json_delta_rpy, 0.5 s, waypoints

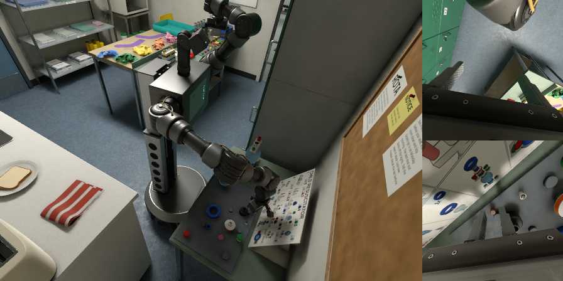R 596 -277 787, 0 0 -100, -57 -82 0, 26. L 75 380 1361, -6 14 -99, -99 -12 4, 110. Base. Camera 484 -893 1807, -19 69 -69, 93 35 9

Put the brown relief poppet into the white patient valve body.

{"right": {"position": {"x": 0.2, "y": 0.8, "z": -15.7}, "rotation": {"roll": 0.0, "pitch": 0.0, "yaw": -0.1}}, "left": {"position": {"x": 0.2, "y": -0.1, "z": 0.0}}}
